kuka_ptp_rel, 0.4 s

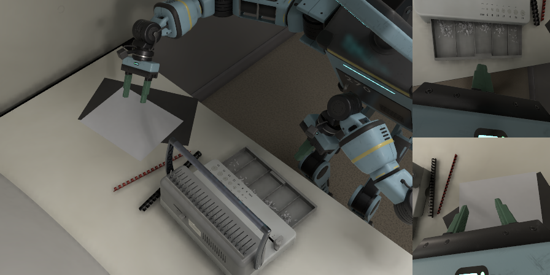R joints 105 76 -68 76 -78 59 -19, 611 -550 860, 56 25 -79, 27 -96 -11, 58. L joints 105 15 -71 125 -126 102 79, 429 -27 859, 40 -24 -88, -34 -94 11, 0. Torso joints 299. Camera 1242 394 1988, -46 -45 -77, -70 71 0

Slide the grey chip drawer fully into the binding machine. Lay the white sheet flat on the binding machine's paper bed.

R: PTP_REL {A1 5.51, A2 -5.45, A3 -3.49, A4 -5.49, A5 -12.15, A6 13.33, A7 9.46}
R: GRIP(54.0)
L: PTP_REL {A1 6.03, A2 -8.03, A3 -10.32, A4 -10.03, A5 5.00, A6 0.35, A7 15.28}
L: GRIP(0.2)
